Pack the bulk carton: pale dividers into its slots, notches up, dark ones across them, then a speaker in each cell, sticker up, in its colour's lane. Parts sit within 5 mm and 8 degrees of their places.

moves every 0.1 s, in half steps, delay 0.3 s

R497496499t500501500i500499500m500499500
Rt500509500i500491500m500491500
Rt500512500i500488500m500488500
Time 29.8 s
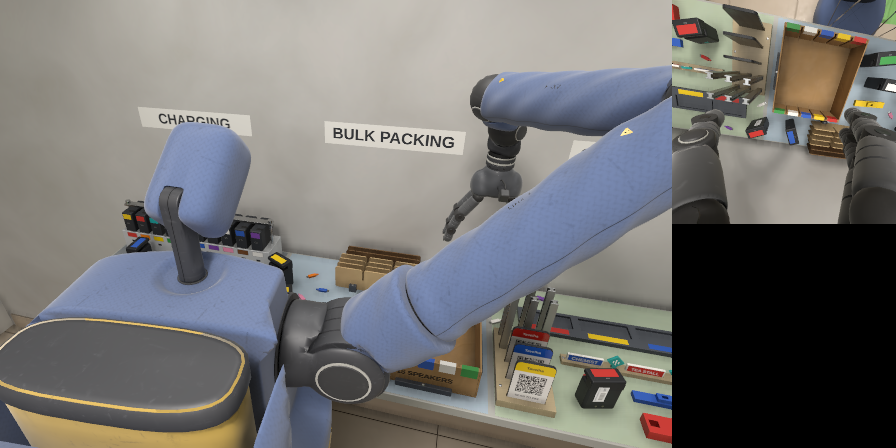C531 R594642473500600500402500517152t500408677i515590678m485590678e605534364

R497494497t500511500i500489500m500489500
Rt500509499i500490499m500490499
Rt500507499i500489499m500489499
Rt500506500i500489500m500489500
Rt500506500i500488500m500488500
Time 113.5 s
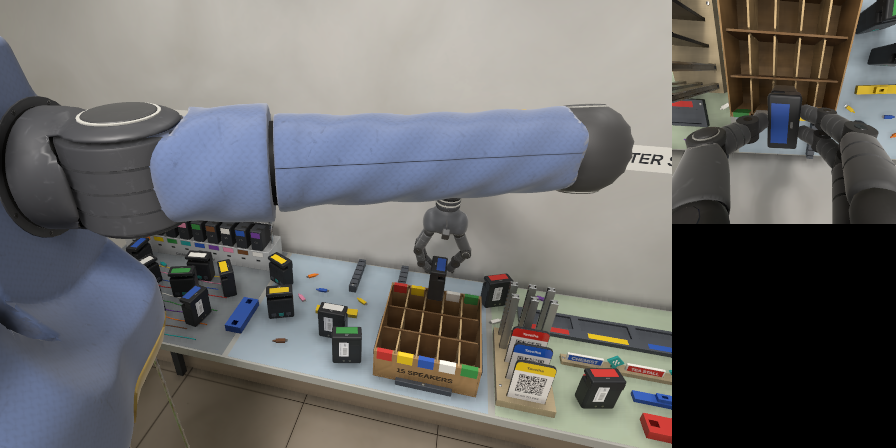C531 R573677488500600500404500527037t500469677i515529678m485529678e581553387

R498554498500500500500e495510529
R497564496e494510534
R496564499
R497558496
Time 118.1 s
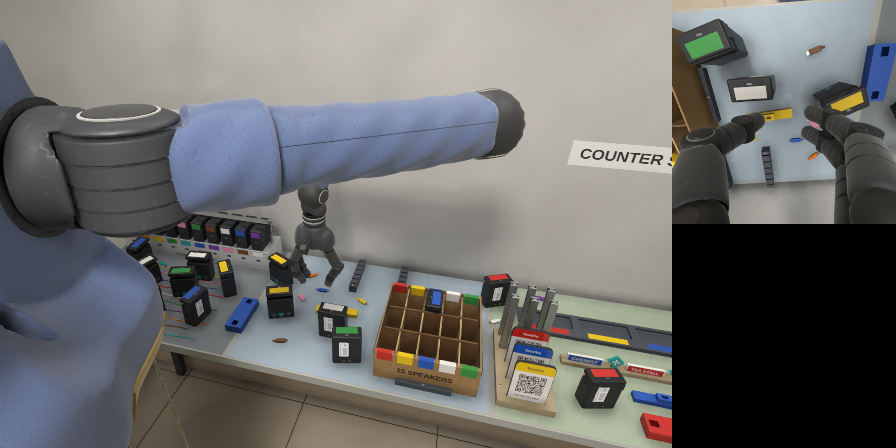C531 R482689493500600500408500540050t500463677i515536679m485536678e563560436

R367498503498504502500e422518591
R369498505498506502500
R371498504500506500500
R369498505500506500500e405520582
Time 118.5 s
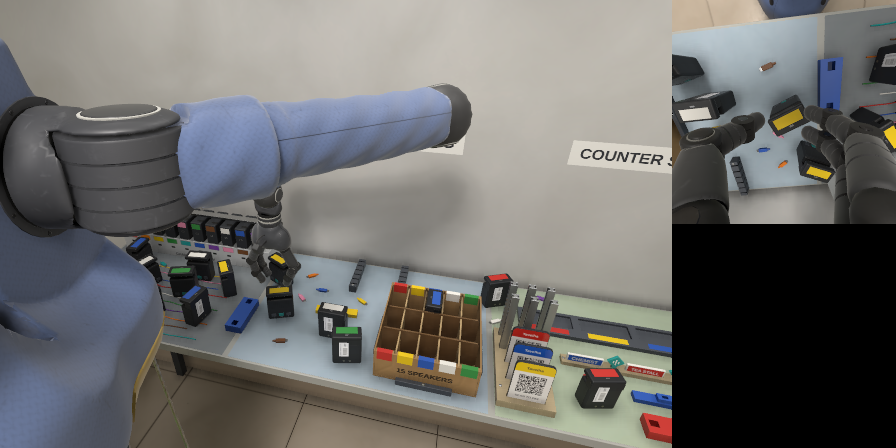C531 R453689494500600500410500544050t500463677i515536679m485536678e546563459

R367498505e398514579
R368498503500504500500
R374498502500506500500
R391498503500506502500e407504551
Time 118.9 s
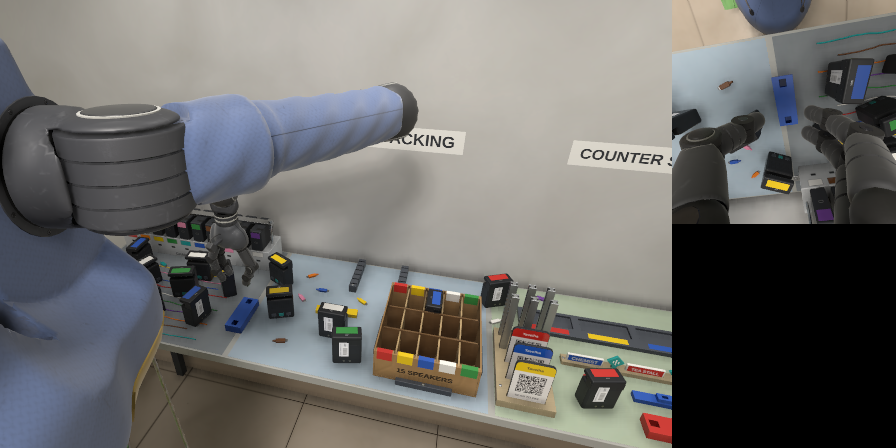C531 R428689496500600500412500547050t500463677i515536679m485536678e529566474

R419498500e426476541
R451496498e454476524
R482496499e485490507
Re502496500
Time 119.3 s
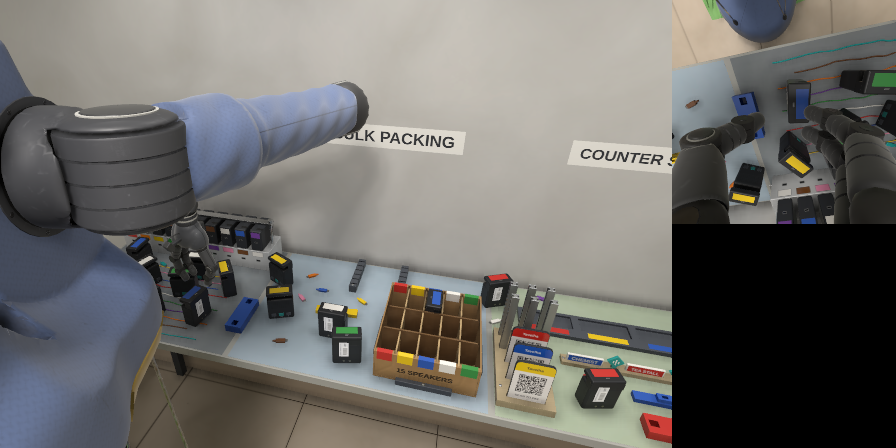C531 R403689497500600499414501551050t500463677i515536679m485536678e505569489

R500498498
hold
R496510501500496500500
R494534503500486500500
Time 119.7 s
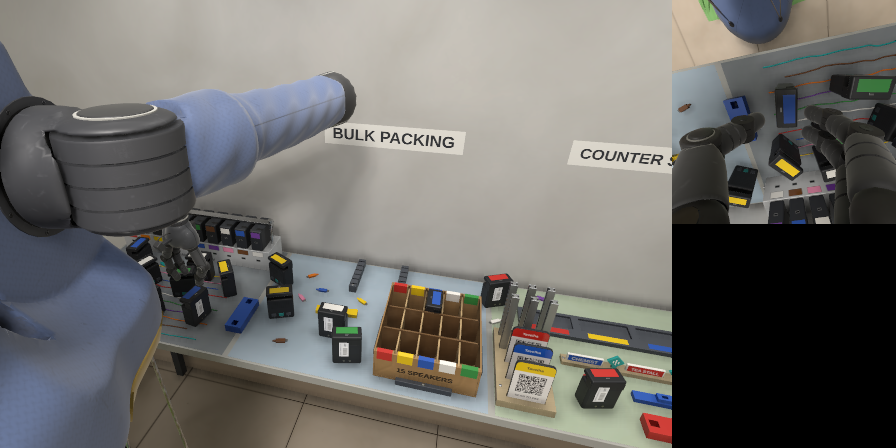C531 R399689497500600500414500550050t500463677i515536679m485536678e499565493

R495552505500482500500e493528497
R496558503502488500500e491530497
R498552500502496500500
R499544496
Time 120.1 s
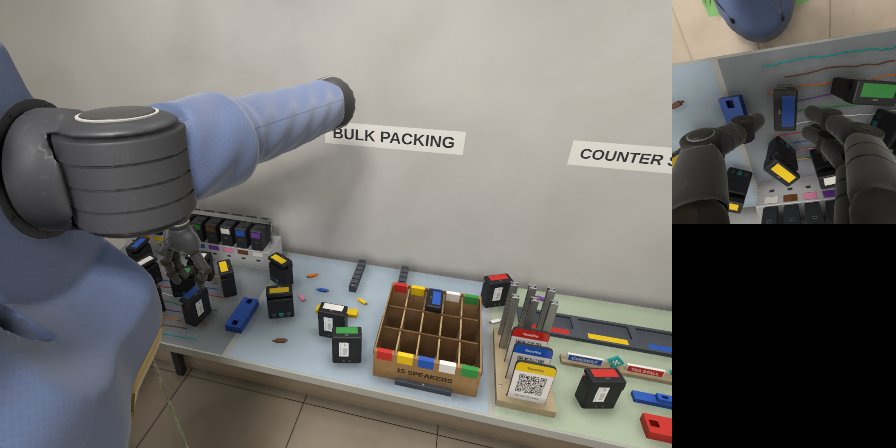C531 R399694498500600499410500545050t500463677i515536679m485536678e498567493

R500522498
R499508496
hold
hold
